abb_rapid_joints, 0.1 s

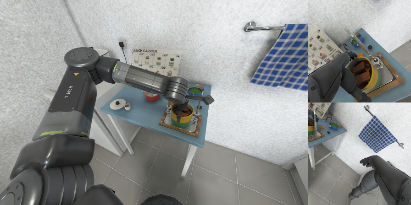R joints 123 79 -68 115 -80 95 -155, 394 -341 1101, 0 0 -100, 97 26 0, 96, tips 15 -12 123, 21 106 124, 4 106 125, -13 107 122, -28 104 102. L joints 123 42 -115 120 63 -72 92, 505 156 888, 0 0 -100, -99 -14 0, 96, tips 14 26 114, 21 -121 115, 4 -121 116, -13 -122 112, -29 -118 91. Torso joints 191. Base. Head 34 35. Camera 142 48 1281, 59 46 -66, 55 -83 -9
T_ROB_R: MoveAbsJ [123.1,78.9,-68.0,115.2,-80.4,94.9,-154.9], vmax, fine, tool0;
T_ROB_R: g_MoveTo 96.0;
T_ROB_R: Set_thumb [15.0,-12.0,123.1];
T_ROB_R: Set_index [21.1,105.7,124.2];
T_ROB_R: Set_middle [3.9,106.3,125.3];
T_ROB_R: Set_ring [-12.5,106.7,121.6];
T_ROB_R: Set_little [-28.1,104.4,102.2];
T_ROB_L: MoveAbsJ [122.9,42.2,-114.7,119.7,63.3,-71.9,91.6], vmax, fine, tool0;
T_ROB_L: g_MoveTo 96.0;
T_ROB_L: Set_thumb [13.9,26.5,114.2];
T_ROB_L: Set_index [21.2,-121.0,114.9];
T_ROB_L: Set_middle [3.9,-121.0,115.7];
T_ROB_L: Set_ring [-13.0,-122.1,112.0];
T_ROB_L: Set_little [-28.6,-118.1,91.1];
Set_torso [190.6];
Set_base [0.0,0.0,0.0];
Set_head [34.1,34.6];

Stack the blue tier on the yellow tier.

T_ROB_L: MoveAbsJ [124.9,42.3,-113.5,119.3,66.3,-72.9,89.8], vmax, fine, tool0;
T_ROB_L: Set_thumb [14.6,26.8,113.6];
T_ROB_L: Set_index [21.3,-121.4,114.5];
T_ROB_L: Set_middle [3.9,-121.0,115.8];
T_ROB_L: Set_ring [-12.9,-122.1,111.9];
T_ROB_L: Set_little [-28.5,-118.0,92.0];
